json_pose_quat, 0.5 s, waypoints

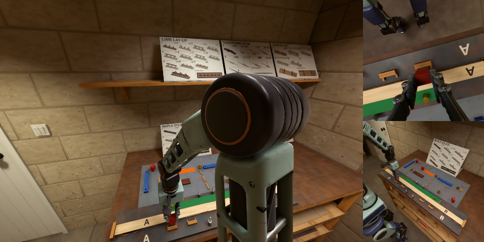R 343 79 92, -1 0 -100, 0 100 0, 29. Base. Camera 10 114 690, 90 -21 -39, -23 -97 0
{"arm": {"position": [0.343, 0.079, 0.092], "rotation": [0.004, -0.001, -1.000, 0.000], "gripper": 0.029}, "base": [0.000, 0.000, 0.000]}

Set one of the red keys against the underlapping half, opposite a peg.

{"arm": {"position": [0.346, 0.082, 0.068], "rotation": [-0.002, 0.003, -1.000, -0.003], "gripper": 0.018}}
